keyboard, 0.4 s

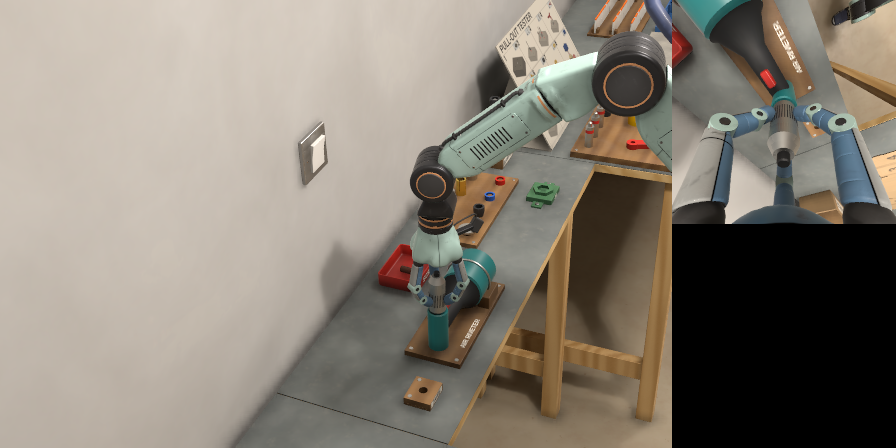R 99 1031 1341, 0 100 0, 4 1 -100, 24, tips 0 -20 147, 17 10 146, -17 10 146. Base. Camera 1983, -4 54 84, 100 8 0

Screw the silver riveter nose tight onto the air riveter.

> e48 x15 thumb 0 1 0 index -1 -1 -1 middle 1 -1 -1
